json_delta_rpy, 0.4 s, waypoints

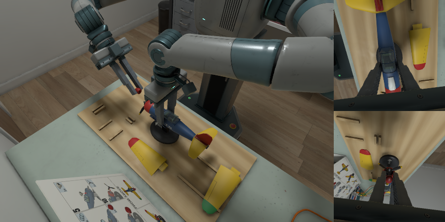R 547 -43 941, -2 71 -71, -100 -2 0, 18. L 545 96 909, 0 0 -100, 100 1 0, 42. Base. Camera 833 349 1427, -47 -40 -79, -67 74 2

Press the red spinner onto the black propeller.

{"right": {"position": {"x": 0.4, "y": 8.5, "z": -40.0}, "grip": 0.00}, "left": {"position": {"x": -0.1, "y": 0.4, "z": 0.3}, "rotation": {"roll": 0.2, "pitch": 0.2, "yaw": 0.1}, "grip": 0.21}, "base": {"forward": -0.2, "left": 0.8, "turn_left": 0.0}}
